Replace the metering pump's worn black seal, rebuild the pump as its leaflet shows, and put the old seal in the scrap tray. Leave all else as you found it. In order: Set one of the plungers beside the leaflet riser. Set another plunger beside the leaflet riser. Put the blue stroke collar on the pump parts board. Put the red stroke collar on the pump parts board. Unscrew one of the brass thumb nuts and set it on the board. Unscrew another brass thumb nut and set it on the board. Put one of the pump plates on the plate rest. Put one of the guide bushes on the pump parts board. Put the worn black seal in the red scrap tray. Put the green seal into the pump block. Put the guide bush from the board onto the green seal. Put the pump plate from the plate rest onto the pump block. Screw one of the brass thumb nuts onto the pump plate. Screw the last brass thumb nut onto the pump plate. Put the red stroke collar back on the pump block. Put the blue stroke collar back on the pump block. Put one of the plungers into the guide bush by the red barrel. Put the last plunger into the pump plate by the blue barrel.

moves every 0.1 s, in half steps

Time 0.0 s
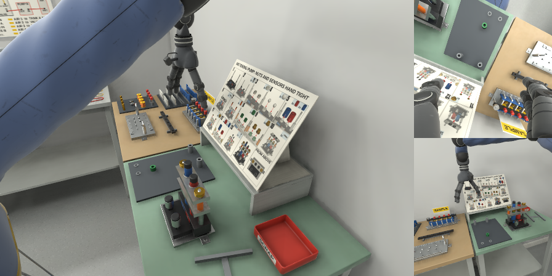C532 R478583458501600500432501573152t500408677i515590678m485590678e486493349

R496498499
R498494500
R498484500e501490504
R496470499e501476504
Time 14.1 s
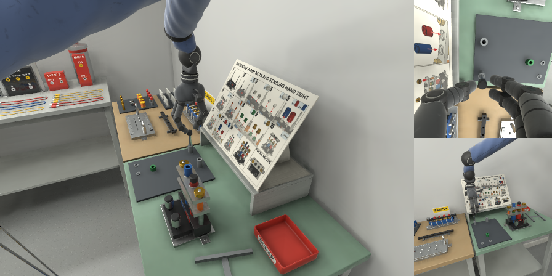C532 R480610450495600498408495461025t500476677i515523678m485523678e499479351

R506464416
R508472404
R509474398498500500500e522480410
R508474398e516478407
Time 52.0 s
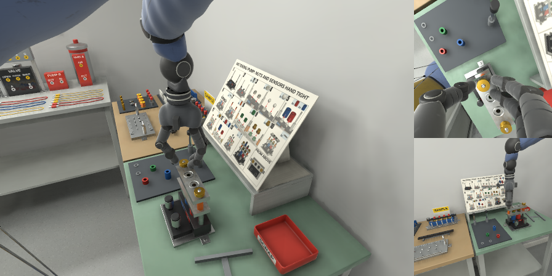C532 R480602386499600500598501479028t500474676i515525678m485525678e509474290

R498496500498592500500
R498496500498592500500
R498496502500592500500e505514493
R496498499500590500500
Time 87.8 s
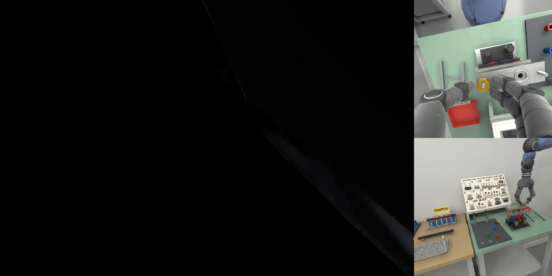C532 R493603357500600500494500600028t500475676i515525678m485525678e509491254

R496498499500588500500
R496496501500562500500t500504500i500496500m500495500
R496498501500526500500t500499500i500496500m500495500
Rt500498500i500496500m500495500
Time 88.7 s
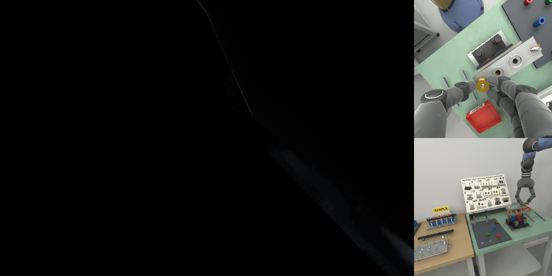C532 R493603357500600500522500597020t500475677i515516678m485518678e509491254

R496498499500424500500t500509497i500495497m500492497e499500496
R498498500500412500500t500511497i500493497m500490497
R498496500500408500500t500511496i500491496e499500494
R498496500500408498500t500512496i500490497m500490497
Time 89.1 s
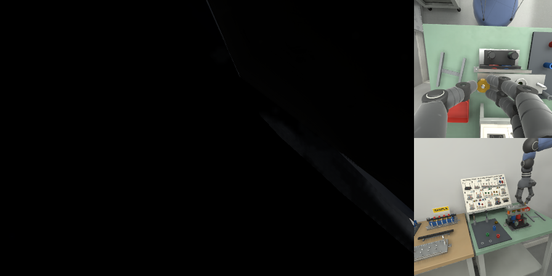C532 R492603357500600500465500593016t500477676i515516678m485516678e509491254

R498496500500408498500i500490496m500489496e499500494
R498496500500408500500
R498498502500410500500e499498492
R498498502502410500500
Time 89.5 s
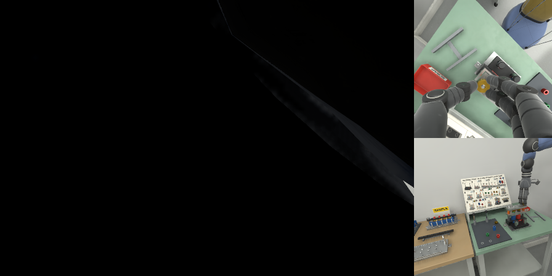C532 R493603357500600500409500541016t500478676i515516677m485516678e508490254

R496496501502408498500e497500493
R496496501500408498500
R498496502500408500500
R498498502500408500500e499500494
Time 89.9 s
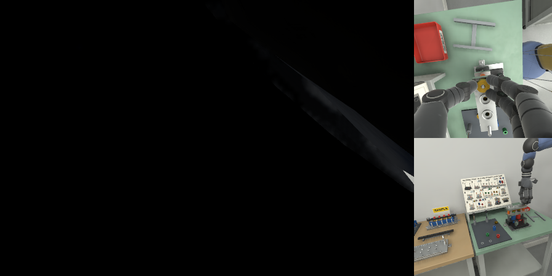C532 R493603357499600500404500471015t500478676i515516677m485515678e508489254

R496498499500408498500
R496496499500408498500e499500496
R496498501500410500500
R496498501500410500500e499500494
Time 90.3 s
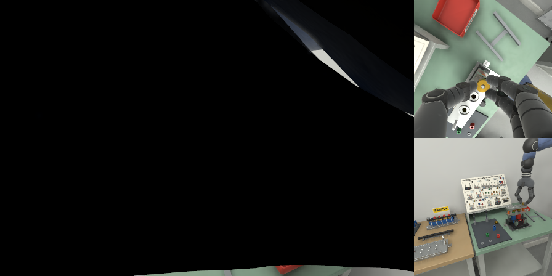C532 R493603357500600500439500421015t500478676i515515677m485515678e508488254

R496496499502408500500
R496496499502408500500e497500495
R496498499500408498500
R496498501500408498500i500492497
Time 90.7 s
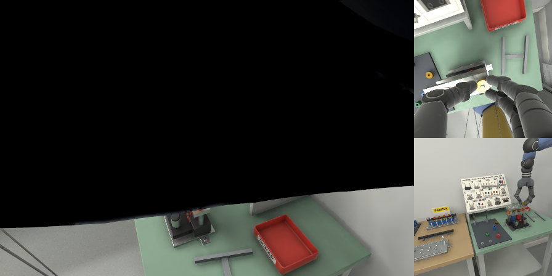C532 R493603357500600500513500401015t500477676i515515677m485515678e508487254

R496498501500408500500e501502496
R496498499502408500500e495494495
R496498499502410500500
R496498499500410500500
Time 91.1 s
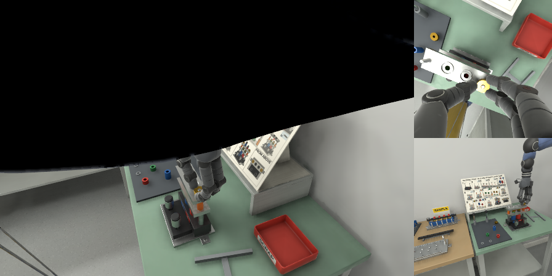C532 R493603357499600500574501433016t500477676i515515677m485515678e507486254

R496498499500408498500e500502498
R496498499500408498500t500508497i500495498m500493497
R496498499500410500500t500502500i500499500m500498500e499498494
R496498499500424500500t500499500i500501500m500501500
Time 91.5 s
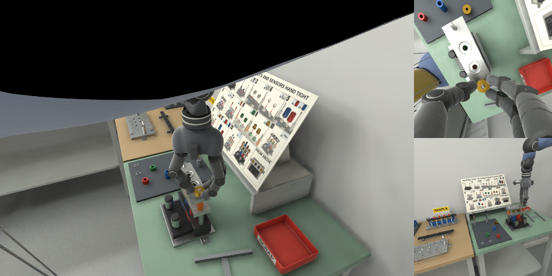C532 R493603357500600500600500496017t500477676i515516678m485516678e507485255

R496498499500458500500t500497500i500502500m500502500
R498498500500486500500t500496500i500503500m500503500
R498498500t500496500i500503500m500504500
Rt500498500i500503500
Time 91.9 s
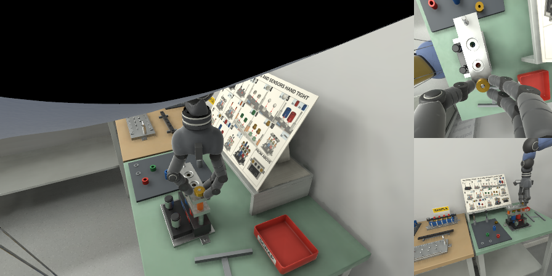C532 R493603357500600500600500508025t500472676i515520678m485520678e507484255

R496496501500502500500t500501500i500504500m500506500
R496494501500524500500i500504500
R498492502500560500500e499506492
R498492500500584500500i500502500e499506492
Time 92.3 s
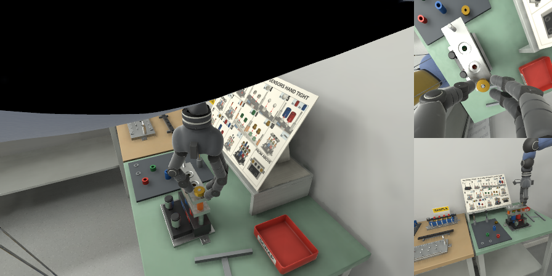C532 R493602357500600500597500478028t500474676i515524678m485524678e507485255

R496494499500590500500e499506492
R496496499500592500500
R498498500498592500500
R498498502498592500500e503508494
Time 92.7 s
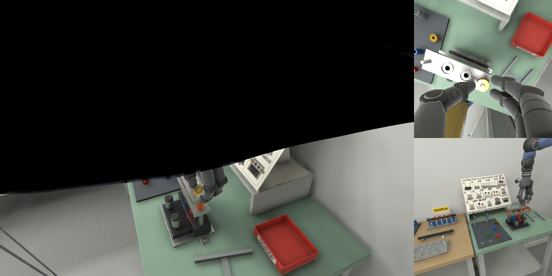C532 R493602357500600500566500425028t500474676i515524678m485525678e507486254

R496498501500592500500
R496496501500590500500e501510492
R496496499500590500500
R498496502498592500500e503508496
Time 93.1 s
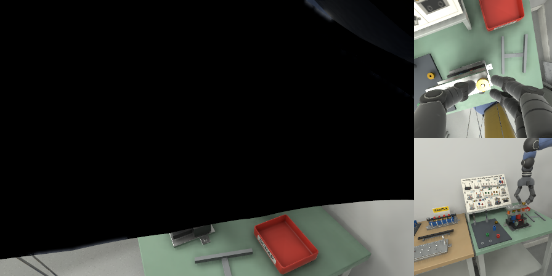C532 R492602357500600500493500400028t500474676i515524678m485525678e507487254

R498498500498592500500
R498498502500590500500e499504494
R496498499500590500500
R496496499500592500500
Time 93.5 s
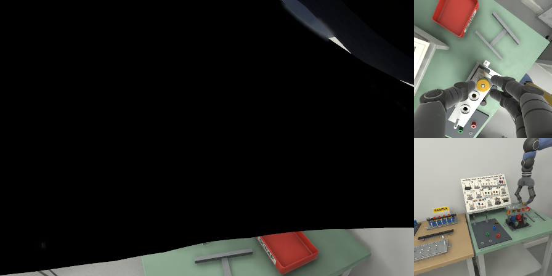C532 R492602357500600500430500428028t500474676i515524678m485525678e508487254

R496496499500592500500e501510494
R498498500498592502500
R498498502498592502500e502508498
R496498501500590500500
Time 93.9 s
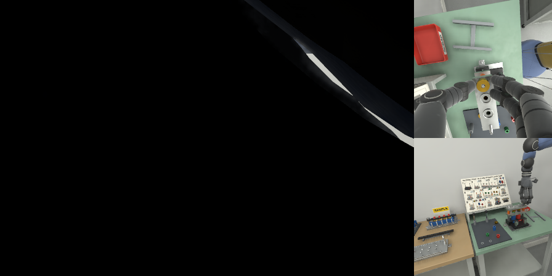C532 R493602357500600500400500491028t500474676i515524678m485525678e508489254

R496496501500590500500e499506494
R496496499498592500500
R498496500498592500500
R498498502500590500500e501510492
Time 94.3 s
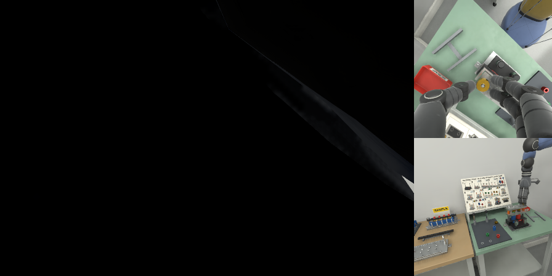C532 R492602357500600500414500551028t500474676i515524678m485525678e508490254

R498498500500592500500
R496498499500592500500e501510496
R496500499500592500500
R496500499500590500500m500499500e500510498
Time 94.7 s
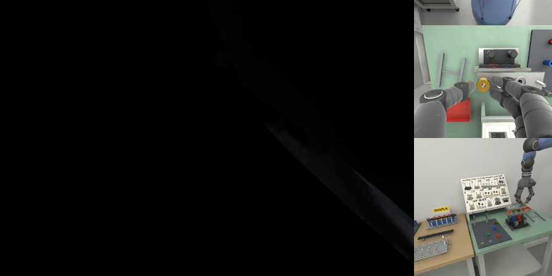C532 R493602357500600500476500597028t500474676i515524678m485525678e509491254

R496502499500590502500t500505500i500496500m500495500
R498500502500588502500e501508496
R498498500498564500500t500505500i500496500m500495500
R496496501500528500500t500499500i500496500m500494500
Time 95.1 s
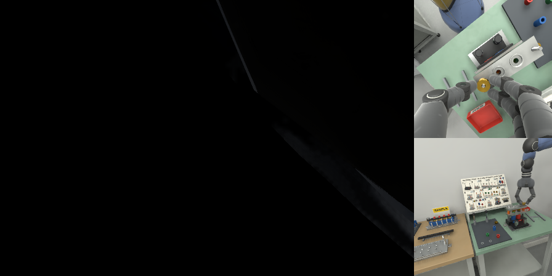C532 R493603357500600499530501595021t500477677i515521678m485520678e509491254

R496496501500506500500i500496501m500495500
Ri500496501m500494500
Ri500495500m500500499
R496498499500476500500t500502499i500498499m500498499
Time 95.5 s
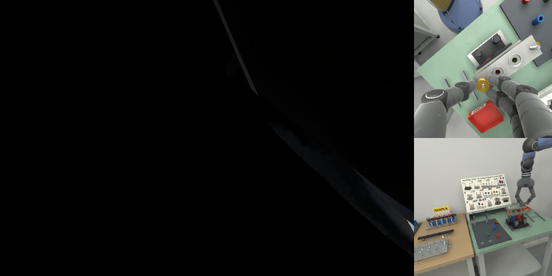C532 R493603357500600500528501596020t500475677i515517679m485517678e509491254

R496498499500440500500t500508498i500495498m500494498
R496498499502416498500t500512496i500492496m500491497e497502495
R498496500502410498500t500514495i500489496m500488496
R496496499500408500500e499502496
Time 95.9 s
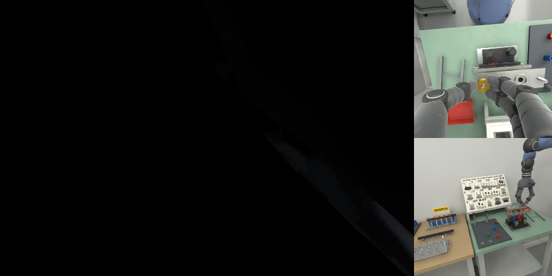C532 R493603357500600500466500594016t500478676i515517678m485515678e509491253

R496496501500408500500
R496496501500408500500e499498496
R496496499500408498500
R496496499500410498500e499498496
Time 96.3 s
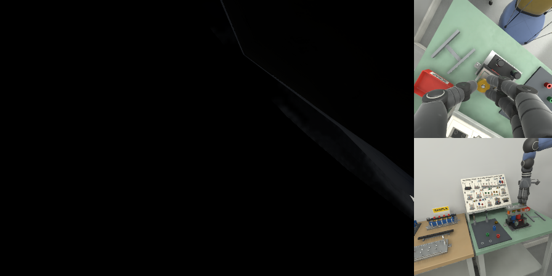C532 R493603357500600500413500550016t500477676i515516678m485515678e508490254

R496496499500410500500
R496496499500408500500e499502494
R496498499502408500500e495496493
R496496499502408500500
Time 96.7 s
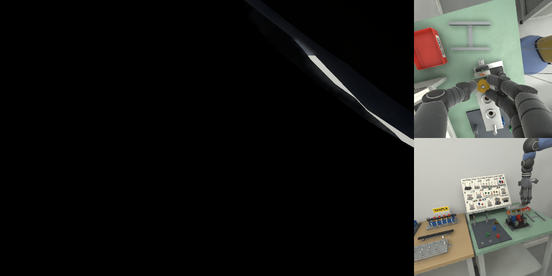C532 R493603357500600500402500482016t500477676i515516678m485515678e508489254

R496496499500408498500
R496498499500408498500e500502498
R496498501500408500500
R496496499500408500500e499500496
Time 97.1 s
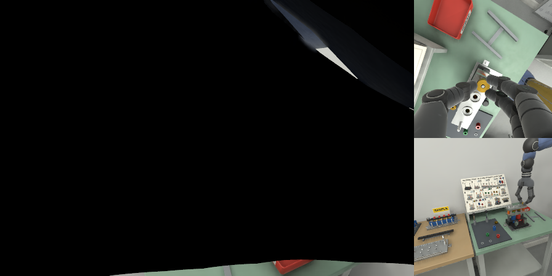C532 R493603357500600500431500428016t500477676i515516678m485515678e508488254

R496496499500410498500
R496498499502410498500e496500497
R498498500502408500500
R498496500500408500500
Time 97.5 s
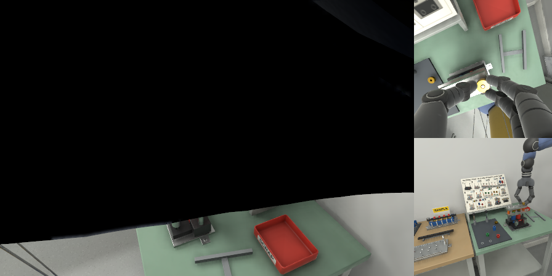C532 R493603357499600500503500400016t500477676i515515678m485515678e508487254

R496498499500408498500e499498496
R496498501502408498500
R496496499500408500500
R498498500500408500500e498498498
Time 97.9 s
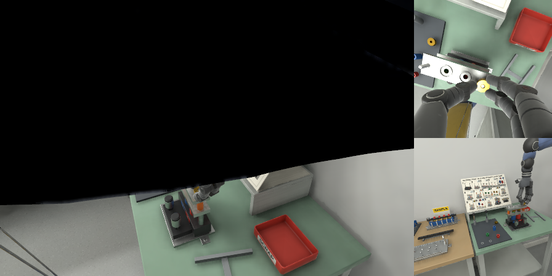C532 R493603357500600500567500426016t500477676i515515678m485515678e507486254

R498498502502408500500
R496496501502410500500e499500496
R496498499500410498500
R498498500500410498500e498498498
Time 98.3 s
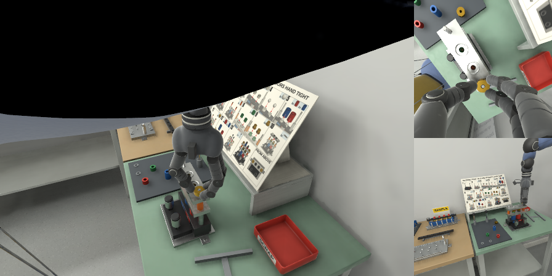C532 R492603357500600500599500487016t500477676i515515678m485515678e507485255

R498494502500436500500
R496490501500474500500
R496490499500494500500
Rt500512496i500493497m500491496
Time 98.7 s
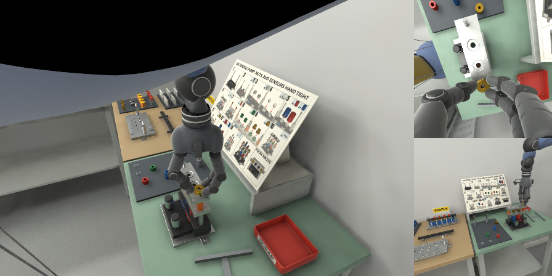C532 R492602357500600500600500508016t500477676i515515678m485515678e507484255

Rt500510497i500495498m500493497
hold
hold
R498484502t500509497i500494498m500492497
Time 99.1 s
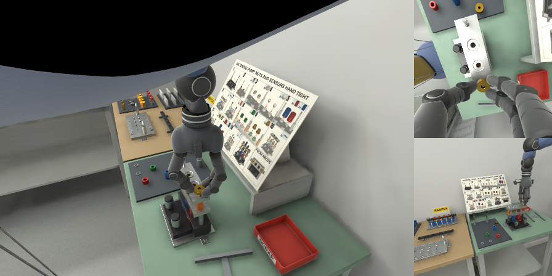C532 R492601357500600500600500508016t500477676i515516678m485516678e507484255

R498466502
R491454505500510500500
R485450514500526500500
R477466526500546500500e499480520
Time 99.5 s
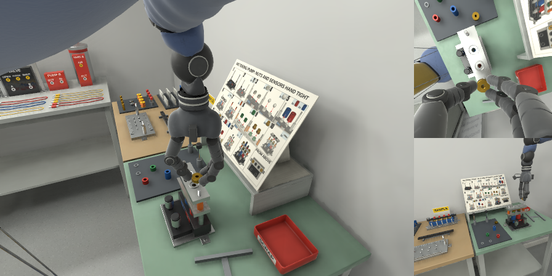C532 R491593358500600500600500498016t500477676i515516678m485516678e505480254

R467494537498566500500t500511496i500493497m500491496e507484540
R462510542498578500500t500513495i500491497m500489496e512492551
R462514542500580500500e512498549
R461514540500578500500e513500545
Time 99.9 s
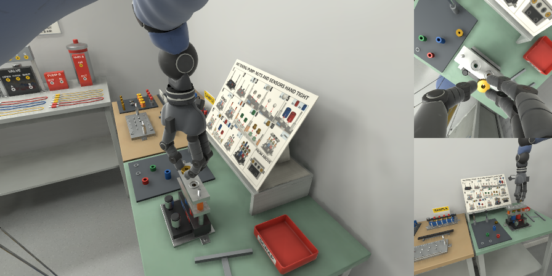C532 R483595368500600499579499439016t500478676i515516678m485515678e507477266

R461514540502578500500e510502546
R463516540502578500500e510506548
R463516540500578500500e512508551
R462516542500580502500e511508553
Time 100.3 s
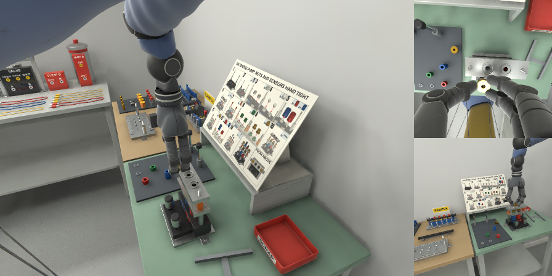C532 R476599376500600500538500408016t500478676i515516678m485516678e509476280

R462514542500580500500e509506554
R461516540500580500500e510510550
R460518542502580500500e507514552
R460522542502580500500e506516558
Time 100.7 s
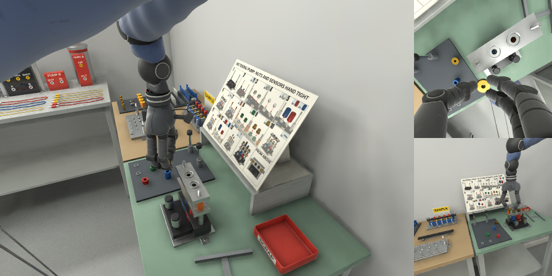C532 R467604387500600500470500405016t500478676i515516678m485516678e510477294

R460530542500582500500e507520564
R462538542500582500500e509530565
R462556542500580500500e513544567
R463574538502576500500e512556569
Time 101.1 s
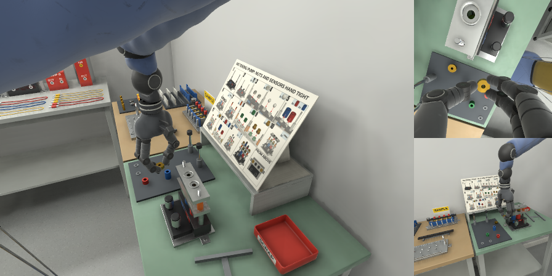C532 R459615396500600500420500440016t500478676i515516678m485516678e512482311

R471586529502558500500e514564557
R481586517502536500500e513566543
R491568507502518500500
R496546501
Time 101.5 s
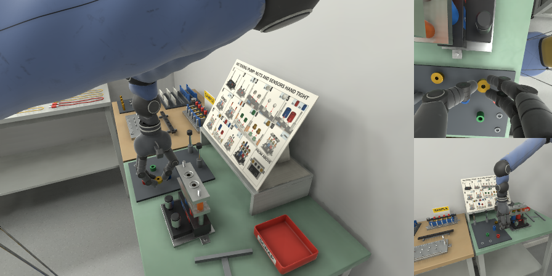C532 R456632400500600500408500461016t500478676i515516678m485516678e514495323

R496522497
Rt500511496i500492497m500490496
Rt500510497i500493498m500491497
Rt500509497i500494498
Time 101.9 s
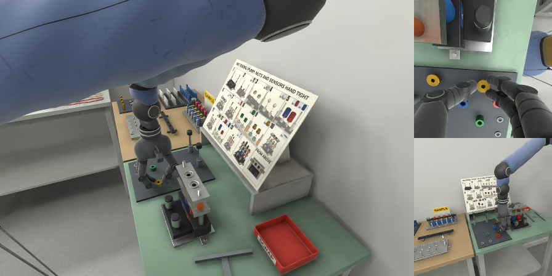C532 R456634399500600501408500461016t500478676i515516678m485516678e514497323

R500498502
R500506502
R500514502
R498516502
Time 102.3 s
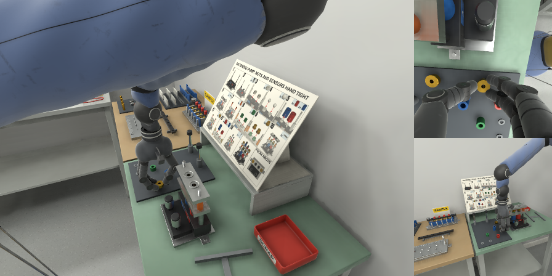C532 R457636400500600501408500461016t500478676i515516678m485516678e515499324

R498514500
R496508499
R496500499
Rt500511496i500493497
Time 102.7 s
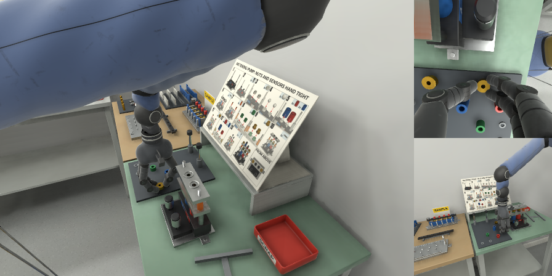C532 R457638400500600501408500461016t500477676i515516678m485515678e515501324

Rt500512496i500492497m500490496
Rt500508497i500495498m500493497
Rt500503499i500498499m500497499
Rt500499500i500501500m500501500
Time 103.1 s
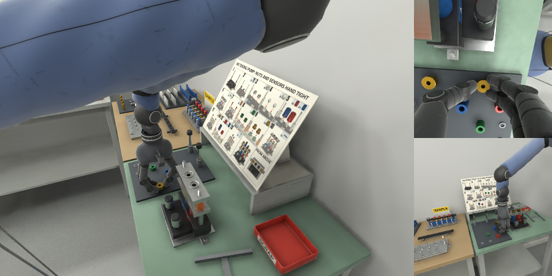C532 R456638400500600501408500461017t500477676i515516678m485516678e515501324

Rt500498500i500502500m500502500
Rt500497500i500503500m500503500
Rt500497500i500504500m500504500
Rt500497500
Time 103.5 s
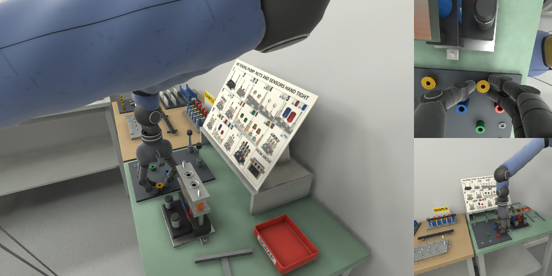C532 R456638400500600501408500461024t500473676i515520678m485519678e515501324

Rt500499500i500505500m500505500
Rt500502500m500505500
Rt500502500
Rm500502500
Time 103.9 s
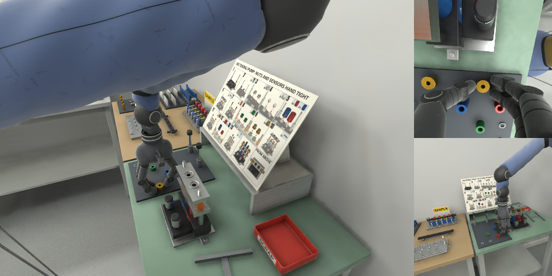C532 R456638400500600501408500461028t500474676i515524678m485524678e515501324

hold
hold
R498480502t500492500i500508500m500508500
R498458502t500487500i500513500m500513500e494468489
R498434500i500512500
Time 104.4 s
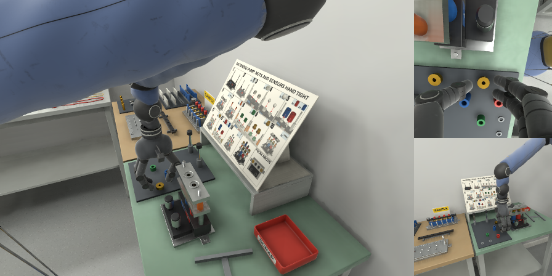C532 R457632400500600501408500461045t500465677i515533678m485533678e514497323

R496416499
R498404502498500500500
R498402500e485438469
R503402494e485440459
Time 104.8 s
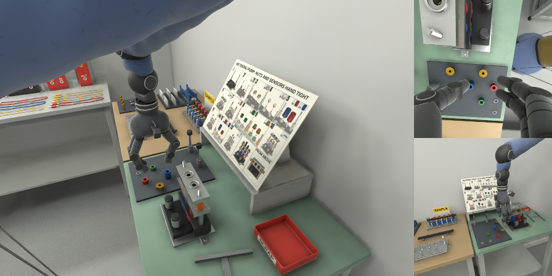C532 R457612399500600501408501461054t500461676i515537678m485537678e511484317

R513404486e490448441
R529418473e495464426
R546438457498500502500e499480413
R559464443e503498403
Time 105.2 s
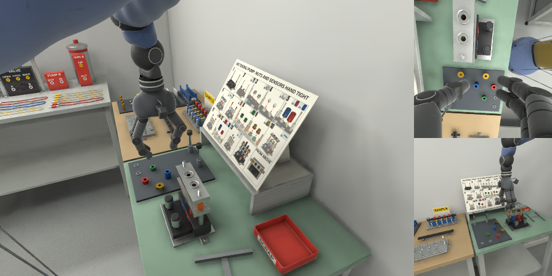C532 R465596392500600501408500461054t500461676i515538678m485537678e509475301

R566486434498500502500e505514399
R566500432e507526402
R566504436e504528407
R559508443498500500500e501528421
